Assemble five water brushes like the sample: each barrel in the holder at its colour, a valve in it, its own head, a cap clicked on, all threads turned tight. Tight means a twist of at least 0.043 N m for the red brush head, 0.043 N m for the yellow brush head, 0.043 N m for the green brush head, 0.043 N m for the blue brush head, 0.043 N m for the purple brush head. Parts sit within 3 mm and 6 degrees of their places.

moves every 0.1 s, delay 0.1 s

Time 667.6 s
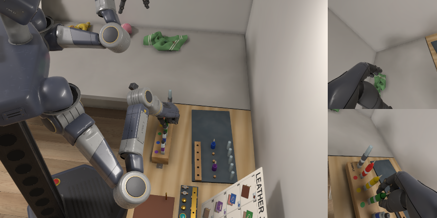C546 R504732454500600500584500554000t507537625i525558625m507545570r490541562l478541556e479700362 L470665555500600500409500459096t515512623i521394624m504394625r487393622l472396602e457658489

Ri495490496
Rt509512496i496489496
Rt508513496
Rt503500499i498501500
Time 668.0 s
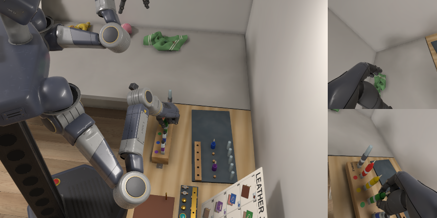C546 R504732453500600500584500554004t513534625i517560625m507545570r490541562l478541556e479700362 L470665555500600500409500459096t515512623i521394624m504394625r487393622l472396602e457658489

Rt501498499i499503500
Rt500496499i499505500
Rt499497500i501504500
Rt493498500i505502500
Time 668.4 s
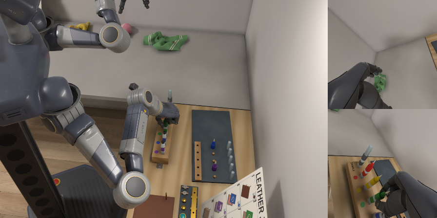C546 R504732454500600500584500554007t516532624i515564625m507545570r490541562l478541556e479700362 L470665555500600500409500459096t515512623i521394624m504394625r487393622l472396602e457658489

Rt488502500i510498500
Rt487506500i512494500
Rt492507500i508493500
Rt500509500i501492499
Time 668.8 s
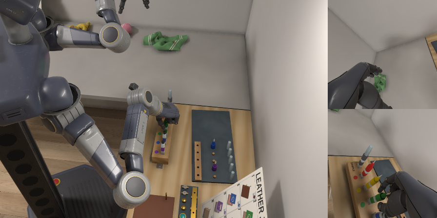C546 R504732454500600500584500554009t507531624i523565625m507545570r490541562l478541556e479700362 L470665555500600500409500459096t515512623i521394624m504394625r487393622l472396602e457658489

Rt507512499i495489497
Rt510512498i494488496
Rt511507499i496492497
hold
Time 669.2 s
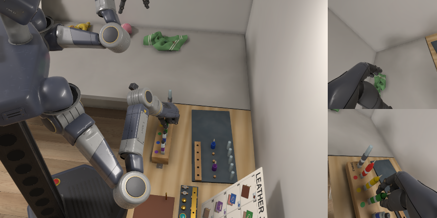C546 R504732454500600500584500554000t504539625i525557625m507545570r490541562l478541556e479700362 L470665555500600500409500459096t515512623i521394624m504394625r487393622l472396602e457658489

Rt510508498i496492497
Rt510509497i495491496
Rt511510497
Rt511511496i496490496
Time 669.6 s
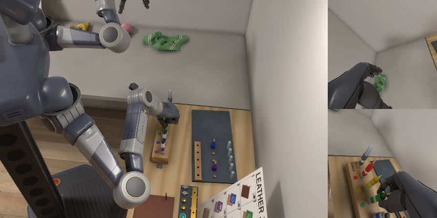C546 R504732454500600500584500554001t507536625i522559626m507545570r490541562l478541556e479700362 L470665555500600500409500459096t515512623i521394624m504394625r487393622l472396602e457658489

Ri497489496
Rt508513495
hold
Rt502499500i499502500
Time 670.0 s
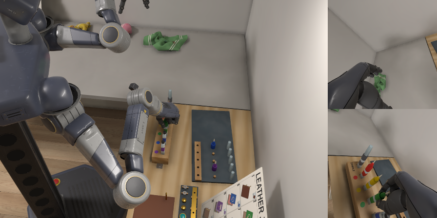C546 R504732453500600500584500554004t515534625i517561625m507545570r490541562l478541556e479700362 L470665555500600500409500459096t515512623i521394624m504394625r487393622l472396602e457658489

Rt500496500i498505500
Rt500496500
Rt496497500i503503500
Rt490500500i508500500
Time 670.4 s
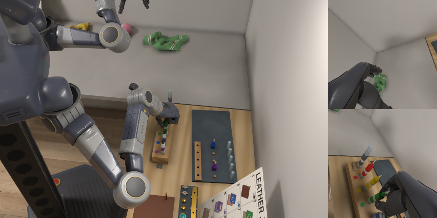C546 R504732454500600500584500554009t516531625i515565625m507545570r490541562l478541556e479700362 L470665555500600500409500459096t515512623i521394624m504394625r487393622l472396602e457658489

Rt486504500i512496500
Rt488507500i510494500
Rt496509499i504492499
Rt506511499i498490498
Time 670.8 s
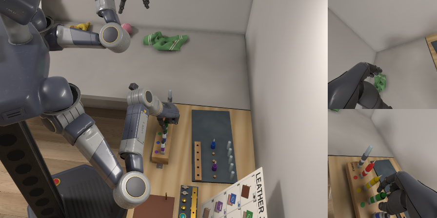C546 R504732454500600500584500554006t502533625i527562626m507545570r490541562l478541556e479700362 L470665555500600500409500459096t515512623i521394624m504394625r487393622l472396602e457658489

Rt510513498i494488497
Rt511507499i495491497
Ri496492497
R499500500t510506498i496492496
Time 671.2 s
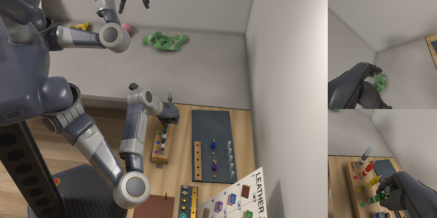C546 R504732454500600500584500554000t505540625i525557625m507545570r490541562l478541556e479700362 L470665555500600500409500459096t515512623i521394624m504394625r487393622l472396602e457658489

Rt510508497
Rt510509497i496491496
Rt510510496i496490496
Rt510511496i496490496
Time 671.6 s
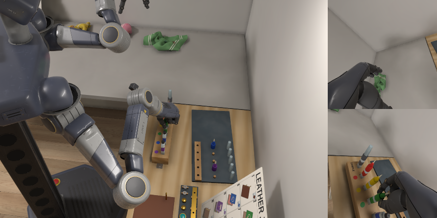C546 R504732453500600500584500554001t509536625i522559625m507545570r490541562l478541556e479700362 L470665555500600500409500459096t515512623i521394624m504394625r487393622l472396602e457658489

Rt509512496i497489496
hold
Rt503500500i498502501
Rt501497500i498505501
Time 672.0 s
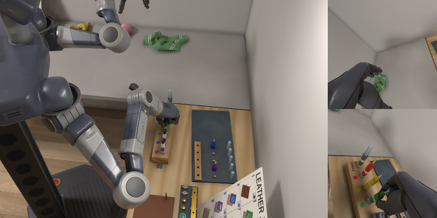C546 R504732453500600500584500554003t515534625i517560625m507545570r490541562l478541556e479700362 L470665555500600500409500459096t515512623i521394624m504394625r487393622l472396602e457658489

Rt501495500i499506500
Rt498496499i501504499
Rt492499500i506501500
Rt487503500i511497500
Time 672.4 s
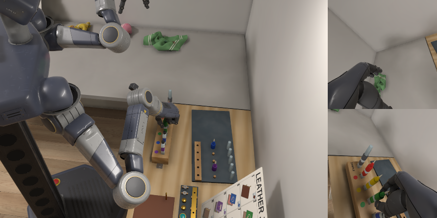C546 R504732454500600500584500554010t516530625i516565625m507545570r490541562l478541556e479700362 L470665555500600500409500459096t515512623i521394624m504394625r487393622l472396602e457658489

Rt487506500i512494500
Rt493508499i507493499
Rt502510499i500491498
Rt509512499i495488497
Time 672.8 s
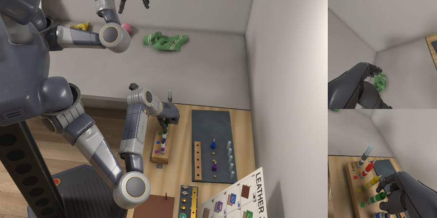C546 R504732454500600500584500554003t502535625i528560625m507545570r490541562l478541556e479700362 L470665555500600500409500459096t515512623i521394624m504394625r487393622l472396602e457658489

Rt510512499i494488497
Rt510507499i495492497
Rt510507499i495492497
Rt510507498
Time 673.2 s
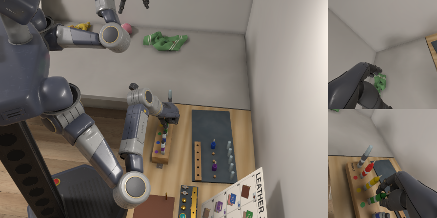C546 R504732454500600500584500554000t505539625i525557625m507545570r490541562l478541556e479700362 L470665555500600500409500459096t515512623i521394624m504394625r487393622l472396602e457658489

Rt510509497i496491496
Rt510510496i495490496
Rt510511496
Rt509513496i496489496
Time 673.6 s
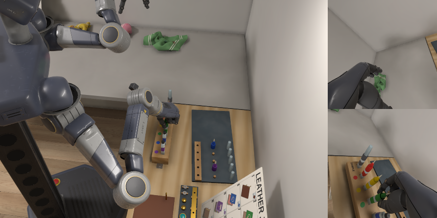C546 R504732454500600500584500554002t510535625i521560626m507545570r490541562l478541556e479700362 L470665555500600500409500459096t515512623i521394624m504394625r487393622l472396602e457658489

Rt508514495
hold
Rt501499499i499503500
Rt499496500i499505500
